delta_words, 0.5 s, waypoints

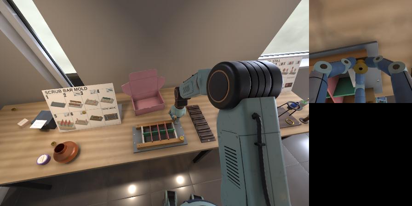R 147 674 421, 0 100 0, 85 0 -53, 20, tips 0 -17 146, 15 9 145, -17 8 146. Base. Head 8 50. Camera 746, 0 77 64, 100 0 0

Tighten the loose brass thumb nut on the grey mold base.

R up 1 away 1 cw 5 open 14t500491500i508505500m492504500 B500500500
